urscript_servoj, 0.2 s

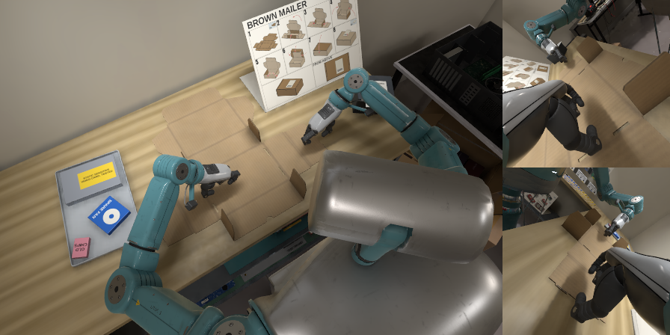R joints 47 47 -24 93 94 -90 -64, 489 -265 25, 0 8 -100, 1 100 8, 28, tips 16 17 107, 16 77 107, 6 44 74. L joints 66 31 -55 96 83 -76 -39, 501 75 26, 0 0 -100, 1 100 0, 28, tips 16 -17 106, 16 -77 107, 6 -44 74. Torso joints 209. Base. Camera 81 218 913, 42 -25 -87, -53 -85 -1
servoj([0.8191, 0.8210, -0.4247, 1.6190, 1.6397, -1.5754, -1.1182]) # right
rq_move(181) # right
set_thumb([0.016, 0.017, 0.107]) # right
set_index([0.016, 0.077, 0.107]) # right
set_middle([0.006, 0.044, 0.074]) # right
servoj([1.1598, 0.5399, -0.9572, 1.6711, 1.4534, -1.3314, -0.6802]) # left
rq_move(180) # left
set_thumb([0.016, -0.017, 0.106]) # left
set_index([0.016, -0.077, 0.107]) # left
set_middle([0.006, -0.044, 0.074]) # left
set_torso([0.209])
set_base([0.000, 0.000, 0.0000])

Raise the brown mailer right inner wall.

servoj([0.8102, 0.8120, -0.4565, 1.6154, 1.5869, -1.5606, -1.1228]) # right
set_thumb([0.016, 0.017, 0.106]) # right
servoj([1.1185, 0.5345, -0.9713, 1.6425, 1.4293, -1.2945, -0.7211]) # left
set_index([0.015, -0.077, 0.108]) # left
